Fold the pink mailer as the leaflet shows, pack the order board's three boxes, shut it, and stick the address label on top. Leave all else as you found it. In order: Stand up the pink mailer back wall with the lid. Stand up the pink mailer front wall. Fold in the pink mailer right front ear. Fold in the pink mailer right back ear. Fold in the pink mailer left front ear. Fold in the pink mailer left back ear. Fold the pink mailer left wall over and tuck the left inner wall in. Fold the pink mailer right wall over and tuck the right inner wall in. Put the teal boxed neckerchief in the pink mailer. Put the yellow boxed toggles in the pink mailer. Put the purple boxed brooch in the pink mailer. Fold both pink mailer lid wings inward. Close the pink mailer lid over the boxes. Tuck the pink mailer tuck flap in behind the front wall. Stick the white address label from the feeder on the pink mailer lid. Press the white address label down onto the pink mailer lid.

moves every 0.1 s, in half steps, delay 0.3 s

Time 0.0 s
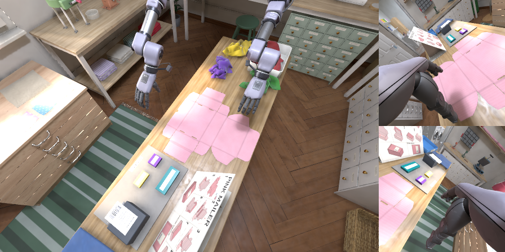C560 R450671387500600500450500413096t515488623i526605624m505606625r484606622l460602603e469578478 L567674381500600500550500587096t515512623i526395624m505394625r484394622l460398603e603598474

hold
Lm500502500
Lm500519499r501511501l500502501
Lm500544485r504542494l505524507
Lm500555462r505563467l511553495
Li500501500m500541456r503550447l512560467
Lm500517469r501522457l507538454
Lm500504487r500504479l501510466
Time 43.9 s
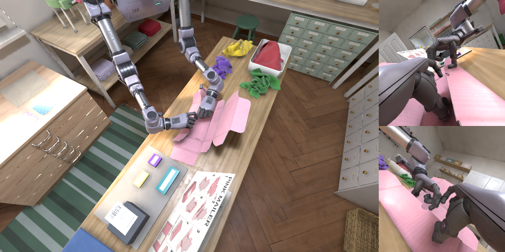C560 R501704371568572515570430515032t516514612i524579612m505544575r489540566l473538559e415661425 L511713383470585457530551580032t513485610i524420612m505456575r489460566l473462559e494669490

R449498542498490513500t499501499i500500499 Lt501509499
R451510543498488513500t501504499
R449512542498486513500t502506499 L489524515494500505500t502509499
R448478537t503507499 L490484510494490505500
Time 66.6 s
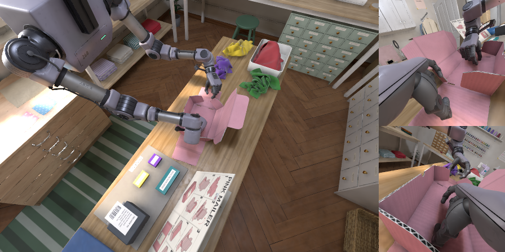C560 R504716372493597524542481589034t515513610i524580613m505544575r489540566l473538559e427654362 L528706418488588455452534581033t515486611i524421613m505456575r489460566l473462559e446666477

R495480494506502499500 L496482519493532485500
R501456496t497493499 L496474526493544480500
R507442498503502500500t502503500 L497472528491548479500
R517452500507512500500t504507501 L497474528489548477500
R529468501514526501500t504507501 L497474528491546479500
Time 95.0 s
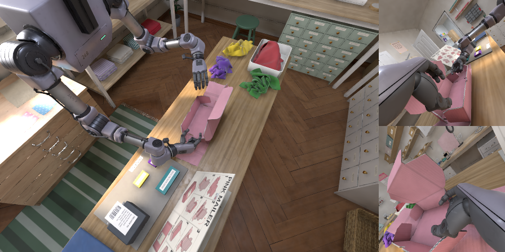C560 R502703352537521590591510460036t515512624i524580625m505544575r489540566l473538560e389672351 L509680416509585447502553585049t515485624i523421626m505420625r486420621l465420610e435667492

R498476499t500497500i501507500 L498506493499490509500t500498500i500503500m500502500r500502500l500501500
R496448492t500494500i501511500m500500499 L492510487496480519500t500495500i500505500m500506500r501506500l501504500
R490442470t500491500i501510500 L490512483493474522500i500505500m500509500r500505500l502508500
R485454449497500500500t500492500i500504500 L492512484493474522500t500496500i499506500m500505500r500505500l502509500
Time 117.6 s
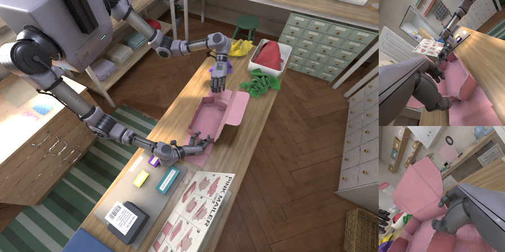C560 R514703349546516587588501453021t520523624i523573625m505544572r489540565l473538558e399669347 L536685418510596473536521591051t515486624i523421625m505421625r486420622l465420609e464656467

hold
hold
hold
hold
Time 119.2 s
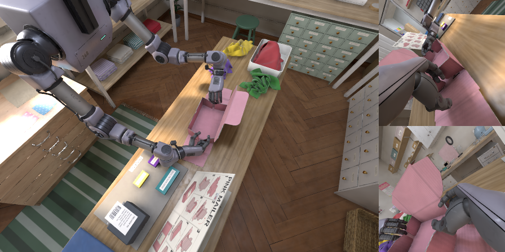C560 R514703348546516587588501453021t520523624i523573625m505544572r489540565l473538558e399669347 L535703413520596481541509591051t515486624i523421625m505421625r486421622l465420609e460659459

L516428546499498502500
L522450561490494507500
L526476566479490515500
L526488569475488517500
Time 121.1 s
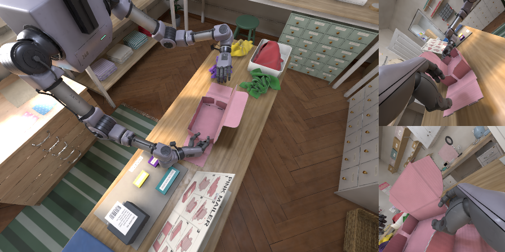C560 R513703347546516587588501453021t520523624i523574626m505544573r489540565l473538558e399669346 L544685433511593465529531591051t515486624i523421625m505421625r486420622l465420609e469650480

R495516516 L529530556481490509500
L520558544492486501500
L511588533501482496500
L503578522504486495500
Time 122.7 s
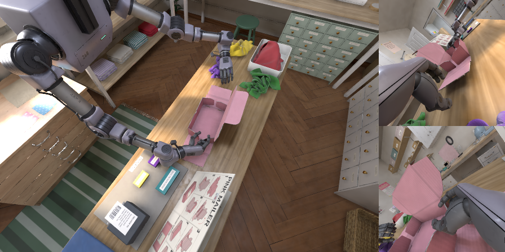C560 R514703349546516587588501453020t520523624i523573625m505544572r489540565l473538558e399669347 L551703447514587452516545588051t515486624i523421625m505421625r486420622l465420609e479638481

L456522475490512500500
L463514466
L472502457497502500500
L486484465
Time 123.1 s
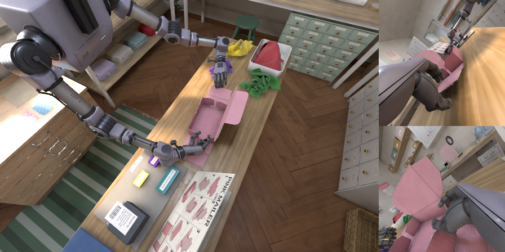C560 R514703349546516587588501453020t520523624i523573625m505544573r489540565l473538558e399669347 L542708441510583444524552582051t515486624i523421625m505421625r486420622l465420609e475643481

L499464474
L505454476
L503456475
L500458473t500499500
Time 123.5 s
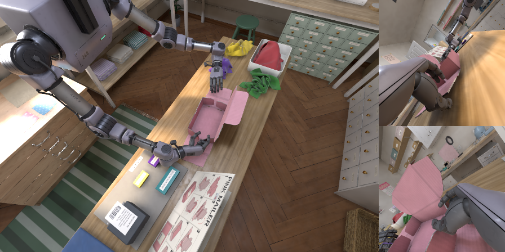C560 R514703349546516587588501453021t520523624i523574626m505544573r489540565l473538558e399669347 L536707432508581442526555580051t515486624i523421625m505421625r486420622l465420609e467652481

L498456469
L493448455
L488442442
L489460457
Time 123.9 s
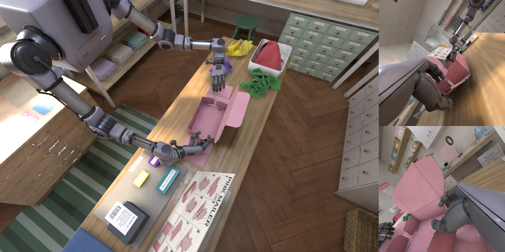C560 R514702349546516587588501453022t520522624i523575626m505544573r489540565l473538558e399669347 L537698427508581442526554580051t515486624i523421625m505421625r486420622l465420609e465653481

hold
R493516510
hold
hold
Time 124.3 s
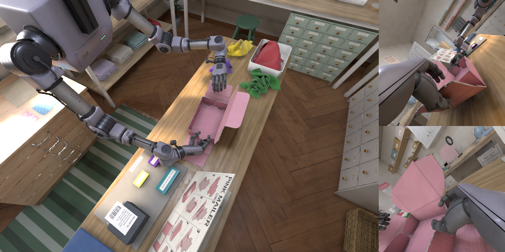C560 R514703348546516587588500453022t520522624i523575626m505544573r489540565l473538558e399669347 L536687416508581442526554580051t515486624i523421625m505421625r486420622l465420609e463656478

hold
hold
hold
Lt500499500
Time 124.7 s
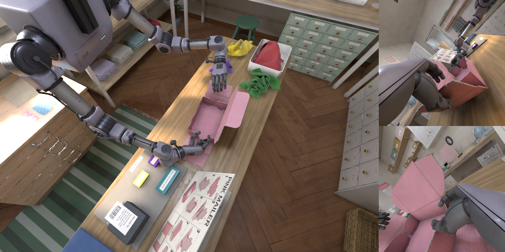C560 R514703349546516587588500453022t520522624i523574626m505544573r489540565l473538558e399669348 L536687416508581442526555580050t515486624i523421625m505421625r486420622l465420609e463656478

hold
hold
Lt500498501
hold
hold
Lt500499500
hold
Lt500500499
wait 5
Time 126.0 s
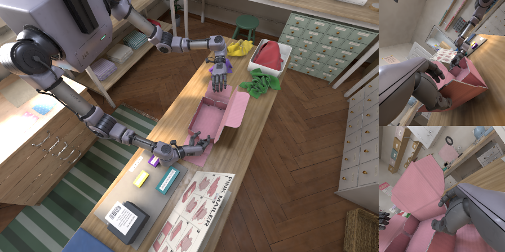C560 R514703349546516587588500453022t520522624i523574626m505544573r489540565l473538558e399669348 L536687416508581442526555580050t515486624i523421625m505421625r486420622l465420609e463656478

hold
hold
hold
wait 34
L508498523
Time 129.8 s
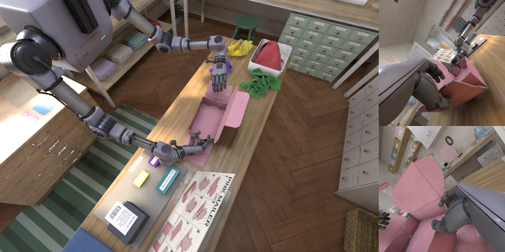C560 R514703349546516587588500453022t519522624i523575626m505544573r489540565l473538558e399669348 L536687416508581442526555580050t515486624i523421625m505421625r486420622l465420609e463656478

L517496545
L524492562
L523490567
L527492572502496504500
L529502576502492507500
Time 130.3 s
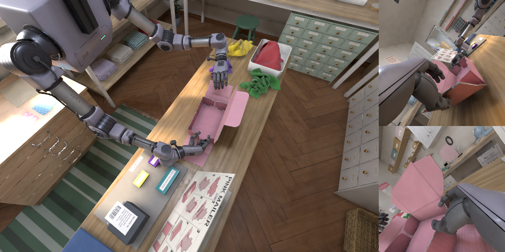C560 R514703349546516587588500453022t519522624i523574626m505544573r489540565l473538558e399669348 L539686422508581442526555579050t515486624i523421625m505421625r486420622l465420609e465654480

L532524575504486508500
L530540567506484509500
L518532540505488506500
hold
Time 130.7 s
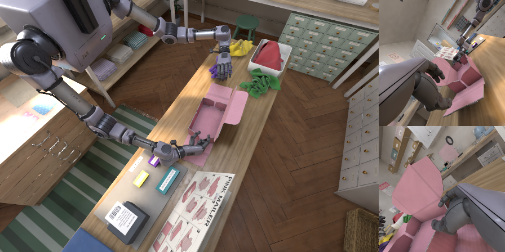C560 R514703349546516587588501453022t519522624i523574626m505544573r489540565l473538558e399669348 L546687440508582443519555582050t515485624i523421625m505421625r486420622l465420609e471645487

hold
hold
L486528485498512493500
L473552466495524486500
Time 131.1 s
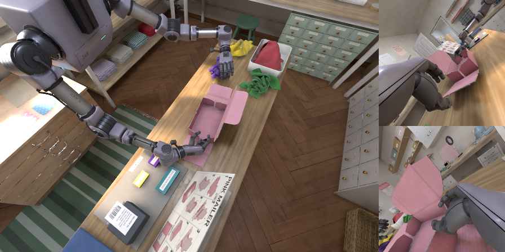C560 R514703349546516587588501453022t519522624i523573626m505544573r489540565l473538558e399669348 L549691444509583445514553583050t515485624i523421625m505421625r486420622l465420609e474643487

L469558450495518489500
L475548452498506496500
L475536457
L479510455
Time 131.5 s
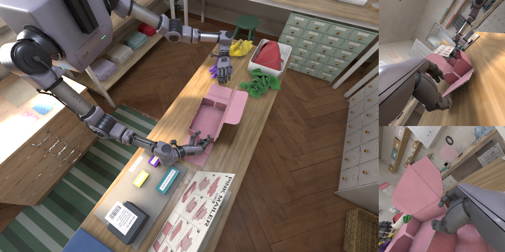C560 R514703349546516587588501453022t519522624i523573626m505544573r489540565l473538558e399669348 L546698439508581442525554580050t515485624i523421625m505421625r486420622l465420609e477641482

L480472456
L481438451
L477426443t500501500
L472430433
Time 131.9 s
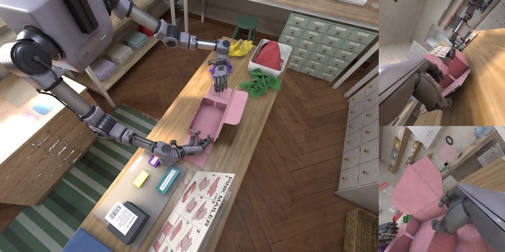C560 R514703349546516587588501453022t520522624i523573626m505544573r489540565l473538558e399669348 L541703429508581442527554580050t515485624i523421625m505421625r486420622l465420609e474646477

L470442426
L468454422t500499500
L463472418
L463488418
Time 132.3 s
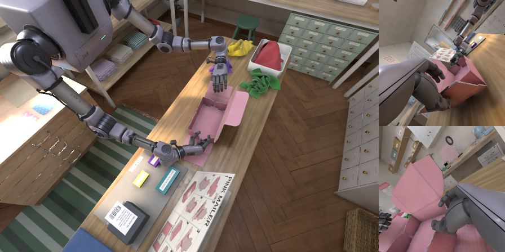C560 R514703349546516587588501453023t520521624i523574626m505544573r489540565l473538558e399669348 L537687416508581442527554580051t515487624i523421625m505421625r486420622l465420609e464655477

L468508432t500498500
L474520444
L477530456
L480536466t501494500
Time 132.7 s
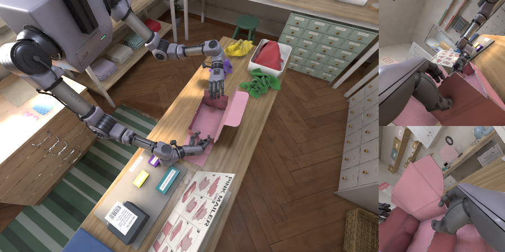C560 R514703349546516587588501453023t520521624i523574626m505544573r489540565l473538558e399669347 L529683397508581442526554580052t515488624i523421625m505421625r486420622l465420609e457661465

L486528482t502493500
hold
Lt502496500
hold
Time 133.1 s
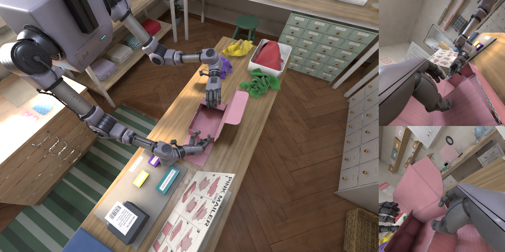C560 R514703349546516587588500453023t520521624i523574626m505544573r489540565l473538558e399669348 L526688390508581442527554580051t514487624i523421625m505421625r486420622l465420609e454662459

L498500503t501499500
L504482515
L509464531t501501501
L519464556t501502501
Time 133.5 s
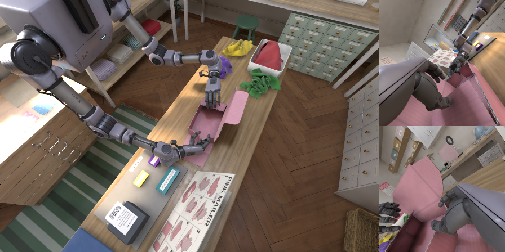C560 R514703349546516587588501453023t520521624i523574626m505544573r489540565l473538558e399669348 L526688389508581442527554580047t515483624i523421625m505421625r486420622l465420609e454663459

L527478574t501503500
L535490588
L539500593t500502500
L540508598
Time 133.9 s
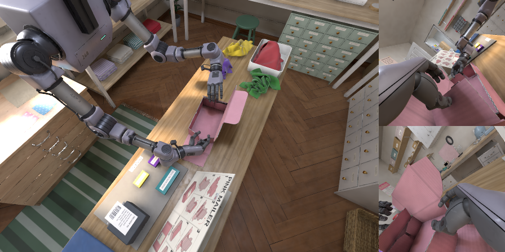C560 R514703349546516587588501453022t520522624i523573626m505544572r489540565l473538558e399669348 L530681400508581442527554580048t516484625i523421625m505421625r486420622l465420609e458660468

L541512604
L542518605
L540524598502498501500
L534540589504490505500
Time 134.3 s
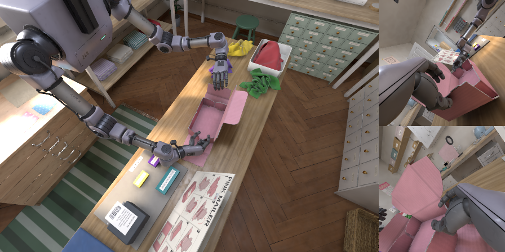C560 R514703349546516587588501453022t520522624i523573626m505544573r489540565l473538558e399669348 L538682418508581442527555579051t516486625i523421625m505421625r486420622l465420609e464655478

L525550570507482508500
L512536538505486506500
L502514514503494502500
hold
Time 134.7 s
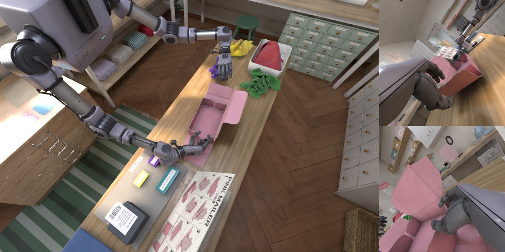C560 R514703349546516587588501453022t520522624i523573626m505544572r489540565l473538558e399669348 L546688438509582443521554581051t516486625i523421625m505421625r486420622l465420609e472646485

hold
L491542489498498496500
L484574474495496494500
L476548455496502492500
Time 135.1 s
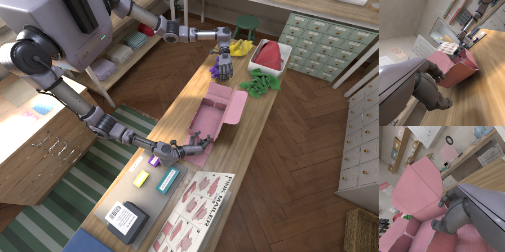C560 R514703349546516587588501453022t520522624i523573626m505544573r489540565l473538558e399669348 L548691441510583445517553583051t516486625i523421625m505421625r486420622l465420609e472645486

L477498443498508489500
L472472433504514488500
L469466423510516490500
L467470419513516489500
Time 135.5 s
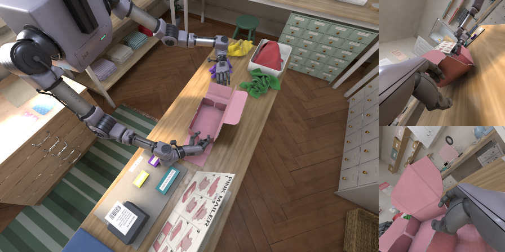C560 R514703349546516587588501453022t520522624i523573625m505544573r489540565l473538558e399669348 L545700434514581443520554581050t516486625i523421625m505421625r486420622l465420609e471647482

L468476425518512489500
L470482436523508489500
L472490443524502490500
L477502453523500489500
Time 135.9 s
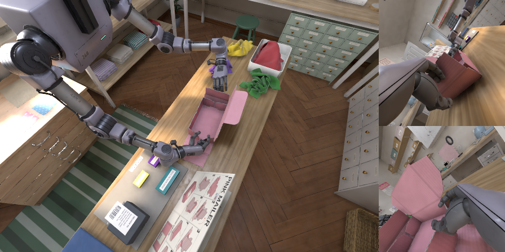C560 R514703349546516587588501453022t520522624i523573625m505544573r489540565l473538558e399669348 L539694417515584447533546582050t516486625i523421625m505421625r486420622l465420609e465655476

L479510457521500491500
L482526464516500495500i500497501
L482538470511500495500i500496501
L486546482507500498500
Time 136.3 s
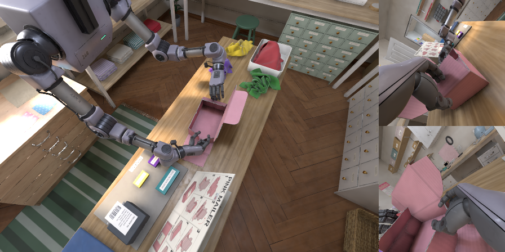C560 R514703349546516587588501453022t520522624i523573625m505544573r489540565l473538558e399669348 L534692406521590462538528588049t516486625i523423625m505421625r486420622l465420609e459660464

L491552491506500499500i500497500
L495550496504500498500
L496544499504500498500
L496528502
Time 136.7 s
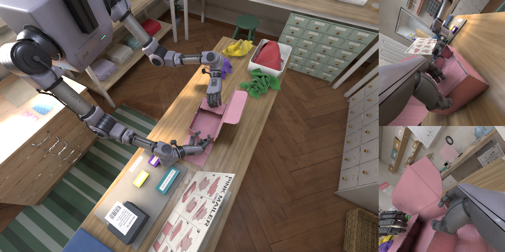C560 R514703349546516587588501453022t520522624i523573625m505544573r489540565l473538558e399669348 L532700401524592469539520590051t516486625i523420626m505421625r486420622l465420609e455662456

Li500501500
Li500502500
hold
L498504503501500498500t499498500i500500499m500502500r500502500l500501500
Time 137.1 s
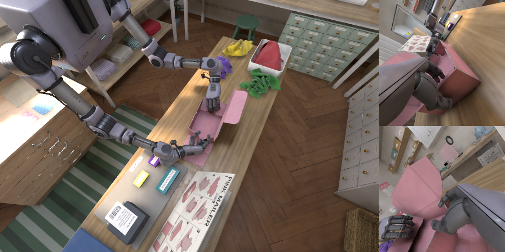C560 R514703349546516587588501453022t520522624i523573625m505544573r489540565l473538558e399669348 L532707400525592471539518590052t516486625i524418626m505421625r486420622l465420609e454662454

L500508503499502492500t499495500m500505500r500505500l501504500
L505514504496506485500m500505500
L508516503497508480500t500499500i500501501m500501500l501504500
L510516503497506480500t501494499i500504501m500501500r500502500
L508516503499506482500m500501499
L508516506499506482500t500493499i499506500m500503500r500502500l500502500
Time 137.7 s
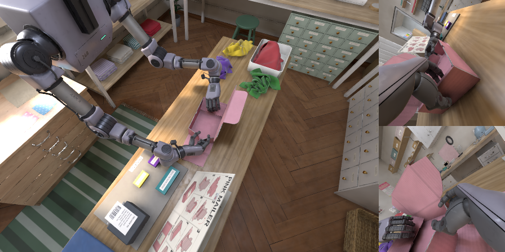C560 R514703349546516587588501453022t520522624i523573625m505544573r489540565l473538558e399669348 L532708400529591469542517589048t515484625i524418625m505423626r487424622l466423609e454662454

L505510506495504484500i500506499m500503499r500502500l501503500
L500504510495500486500t500495499i499507499m500503500r500503500
L497500510495498486500t500494499i499508499m500504499r500503500l501503500
L497500510497498488500t501493499
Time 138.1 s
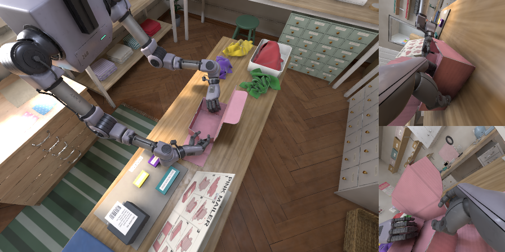C560 R514703349546516587588501453022t520522624i523573625m505544573r489540565l473538558e399669348 L535711400540585466548512587042t515479624i524419626m505425625r487426622l466425609e453663455

L499500509498498493500t501492499i499507500m500504500r500502500l500502500
L500500507500500497500t501492498i499507499m500504499r500502500l500502500
L501500506t501492498i499508499m500505499r500503500l501503500
L499498504t501491498i499509499m500506499r500503500l501503500
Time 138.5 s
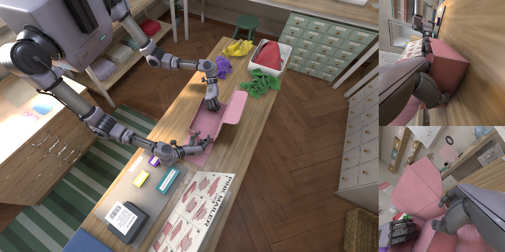C560 R514703349546516587588501453022t520522624i523573625m505544573r489540565l473538558e399669348 L536711402548579463549511587032t515473623i523424625m505428625r487429622l467429609e449665458

L498496506t500491498r500503500
Lt500490497i499508498m500505499r500503500l501502500
Lt501488497i499509498m500506499r500503500l501503500
L498504506t501487496i499510497m500507498
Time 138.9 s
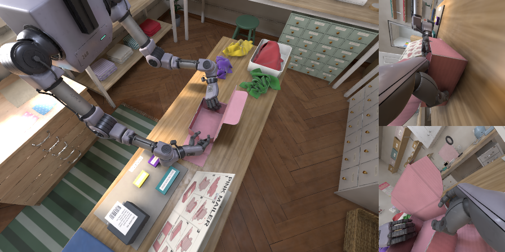C560 R514703349546516587588501453022t520522624i523573625m505544573r489540565l473538558e399669348 L536710402549578462549510586023t516468623i523429625m505432624r487433622l468432609e449665459

L498506506t501486496i499510498m500507498
Lt502485495i499511498m500508498r500501500l500501500
L499502504t502484495i499512498
L499502504t502483494i499513497m500509498r500502500l500501500
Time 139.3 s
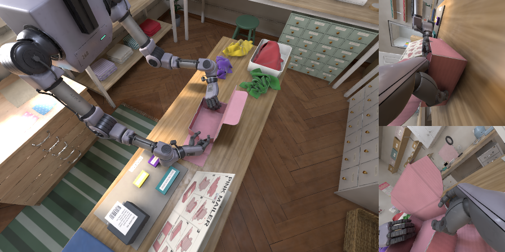C560 R514703349546516587588501453022t520522624i523573625m505544573r489540565l473538558e399669348 L536710403549578462549511586020t515467623i523430625m505433625r488436622l468435609e449665459

Lt502481493i499514496m500509497l500502500
Lt502479492i499515496m500510497r500503500
Lt502478492r500504499
L499498504
L499496504t502477490i499516495m500511496r500505498
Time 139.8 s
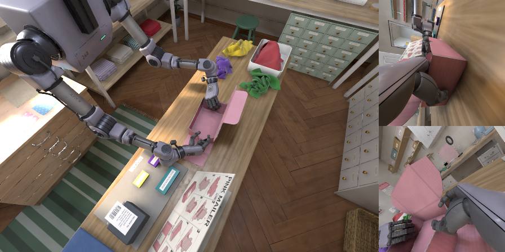C560 R514703349546516587588501453022t520522624i523573625m505544573r489540565l473538558e399669348 L536711403549578462549511586019t515466623i522430625m505434625r488437622l469437609e450665459

L498494503
hold
L499498504
hold
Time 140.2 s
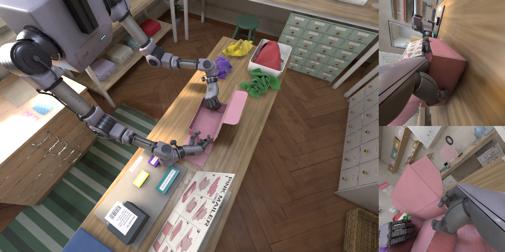C560 R514703349546516587588501453022t520522624i523573625m505544573r489540565l473538558e399669348 L536710403549578462549511586019t515466623i522431625m505434625r488437622l469438609e450665459

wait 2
L498504506
L498508506
L498510506
L498510503
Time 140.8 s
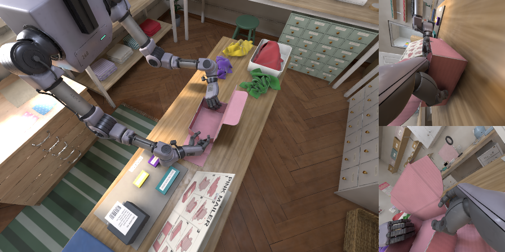C560 R514703349546516587588501453022t520522624i523573625m505544573r489540565l473538558e399669348 L536710402549578462549510586018t515466623i522431625m505434625r488438622l469438609e450665459

hold
hold
Lt503479493i499513497m500509497r500503499
Lt502485495i500510498m500508497r500502499
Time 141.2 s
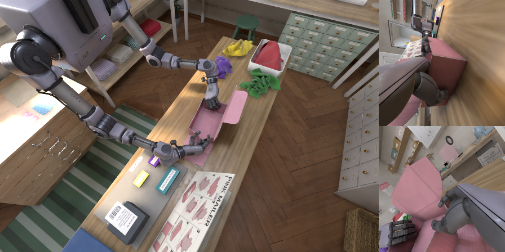C560 R514703349546516587588501453022t520522624i523573625m505544573r489540565l473538558e399669348 L537711403549578462549511586018t515466623i522431625m505435625r488438622l469438609e450665459

hold
L498498503t502482493i499512497
L496494505t502479492i499513497m500509497
L498492503t502476490i499515496m500510496
L498494503t502479492i499513496
L499496504t503477491i499514496
Lt502479492i499513496
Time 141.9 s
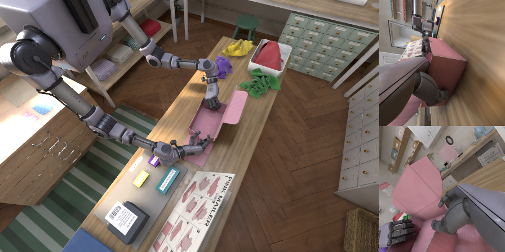C560 R514703349546516587588501453022t519522624i523573625m505544573r489540565l473538558e399669348 L536711403549579462549511586019t515467623i522432625m505435625r488438621l469438609e449665459

Lt503477491i499514496
Li499514496
Li499514496
L498504503t502479492i499513496m500511496l500501500
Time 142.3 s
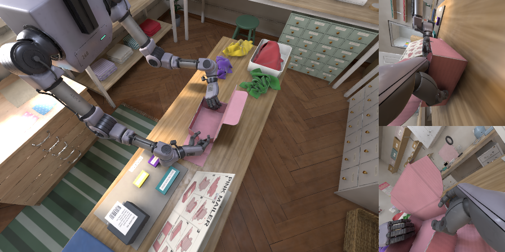C560 R514703349546516587588501453022t520522624i523573625m505544573r489540565l473538558e399669348 L536710403549579463549510586018t515466623i522432625m505435625r488438621l469438609e449665459

L498508503t502484494i500510497m500509497
L498510503t502485495i500509498r500502500
L498510503i500509498r500501500
Li500509498
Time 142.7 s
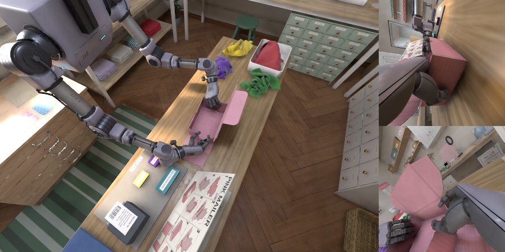C560 R514703349546516587588501453022t519522624i523573625m505544573r489540565l473538558e399669348 L537710403549579463549510586016t515466623i522433625m505435625r488438621l469438609e450665459

Li500509498r500502500
Li500509498
Li500509498
L498502503499500502500t502480493i500511497m500509497r500503499
